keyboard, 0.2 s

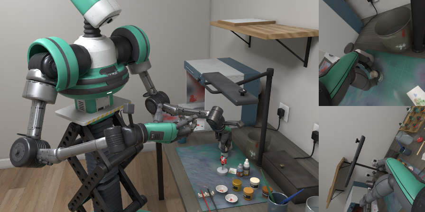R 40 342 803, 41 -15 90, 89 26 -37, 96, tips 15 -12 123, 21 106 124, 4 106 125, -13 107 122, -28 104 102. L 273 656 1109, 0 100 -2, -52 -2 -85, 19, tips 15 -28 124, 24 -61 126, 6 -63 125, -10 -40 66, -21 -39 59. Camera 708, -2 37 93, 100 4 0

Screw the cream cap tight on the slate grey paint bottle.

L> e2 x18 thumb 2 -12 -3 index -1 4 -1 middle 0 5 -2 ring 0 0 -3 little 0 0 -2
